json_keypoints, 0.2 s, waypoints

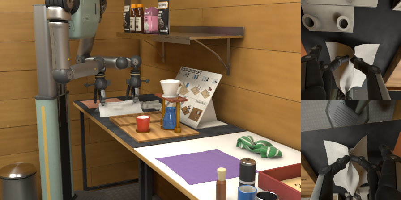R 135 120 863, 4 3 -100, -58 81 0, 0, tips 0 -11 143, 23 77 145, 0 6 144, -23 84 143. L 302 228 864, -3 -2 -100, 58 -81 0, 0, tips 0 6 143, 23 -78 145, 0 -10 144, -23 -78 145. Base. Camera 937 -1984 1333, -23 95 -20, 97 23 -1
{"right": {"points": [129.8, 116.5, 983.3, 140.7, 112.1, 863.5, 129.0, 128.3, 863.5], "thumb": [0.0, -10.9, 143.3], "index": [23.0, 77.3, 145.1], "middle": [0.0, 6.3, 143.9], "ring": [-23.0, 83.5, 143.4]}, "left": {"points": [304.9, 230.1, 983.6, 307.4, 219.4, 863.7, 295.8, 235.7, 863.6], "thumb": [0.0, 6.1, 142.9], "index": [23.0, -77.5, 145.1], "middle": [0.0, -10.3, 143.9], "ring": [-23.0, -77.9, 144.7]}, "base": [0.0, 0.0, 0.000]}

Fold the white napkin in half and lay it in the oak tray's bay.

{"right": {"points": [129.3, 116.8, 999.8, 140.6, 112.2, 880.0, 128.3, 129.0, 880.0], "thumb": [0.0, 6.5, 134.3], "index": [23.0, 78.3, 145.1], "middle": [0.0, -17.9, 129.7], "ring": [-23.0, 88.4, 139.8]}, "left": {"points": [305.9, 230.4, 999.8, 308.8, 219.8, 879.9, 296.9, 235.9, 879.9], "thumb": [0.0, -9.8, 134.0], "index": [23.0, -77.4, 145.5], "middle": [0.0, 12.9, 131.9], "ring": [-23.0, -78.0, 144.6]}, "base": [-0.1, -0.3, 0.000]}
